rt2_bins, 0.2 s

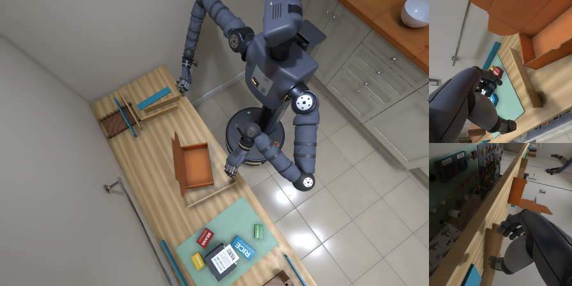R 406 -410 848, 86 -1 -50, 1 100 0, 49, tips 15 15 124, 21 79 125, 4 79 125, -12 79 122, -27 82 109. L 446 247 996, 8 42 -90, -100 4 -7, 75, tips 15 -2 125, 21 -91 125, 4 -92 125, -13 -92 122, -27 -92 108. Base. Camera 610 376 1995, -14 -28 -95, -82 58 -5

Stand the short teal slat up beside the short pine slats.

0 128 110 132 136 128 129 109 128 127 128 128 130 128 128 130 128 128 130 128 128 129 128 128 128 128 128 128 128 55 128 128 128 128 128 128 128 128 128 128 128 128 128 128 128 128 128 128
